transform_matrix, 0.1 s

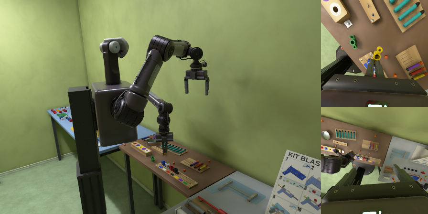R 504 0 487, 0 0 -100, 57 -82 0, 110. L 359 163 92, 0 1 -100, 94 -35 0, 5. Base. Camera -94 -1100 741, 32 91 -26, 94 -34 -5
right matrix: 0.820 0.572 0.000 0.504 0.572 -0.820 0.002 0.000 0.001 -0.001 -1.000 0.487; gripper: 0.110
left matrix: 0.347 0.938 0.000 0.359 0.938 -0.347 0.005 0.163 0.005 -0.002 -1.000 0.092; gripper: 0.005
base: 0.000 0.000 0.000

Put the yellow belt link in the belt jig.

right matrix: 0.820 0.572 0.000 0.504 0.572 -0.820 0.002 0.000 0.001 -0.002 -1.000 0.487
left matrix: 0.067 0.998 -0.003 0.367 0.998 -0.067 0.004 0.101 0.004 -0.003 -1.000 0.094
